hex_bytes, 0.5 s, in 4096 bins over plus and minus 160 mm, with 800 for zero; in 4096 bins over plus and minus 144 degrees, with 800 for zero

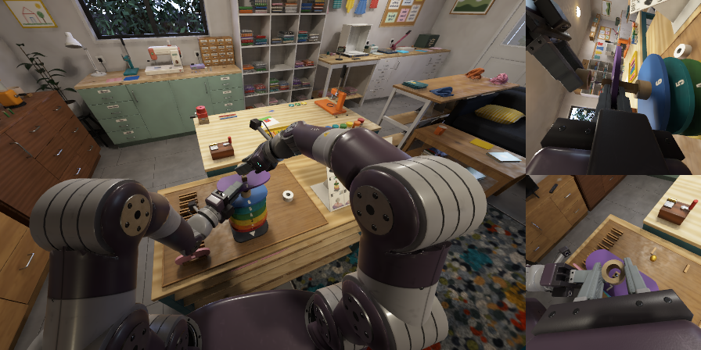R -64 378 437, -69 66 29, 40 0 92, 38. L -85 449 407, 53 1 85, 0 100 -1, 13. Base. Camera 757, 0 69 72, 100 0 0

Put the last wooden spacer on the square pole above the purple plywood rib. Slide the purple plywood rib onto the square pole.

77C80188C800806800B1F7FE82B801800800800FFF800800800
